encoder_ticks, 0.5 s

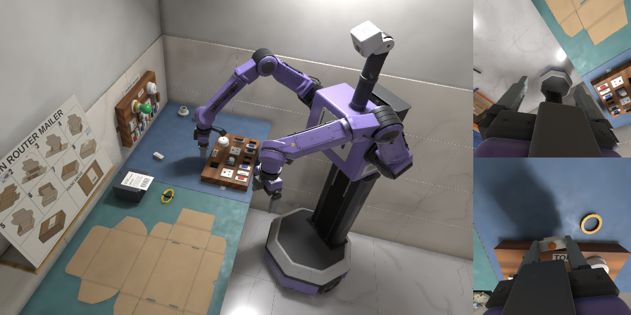R joints 131 12 -7 88 8 -49 32, 546 -358 65, 0 0 -100, -49 -87 0, 51. L joints 148 2 19 80 12 -83 44, 555 140 273, 0 0 -100, 0 -100 0, 94. Torso joints 723. Base. Camera 1050 704 1162, -39 -60 -69, -87 48 7
3541,2188,1973,3048,2142,1492,2414,51,3733,2065,2265,2962,2184,1104,2544,94,723,0,0,2048

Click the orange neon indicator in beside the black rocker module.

3691,2208,2006,3248,2010,1538,2247,41,3734,2066,2264,2964,2183,1106,2543,94,723,0,0,2048
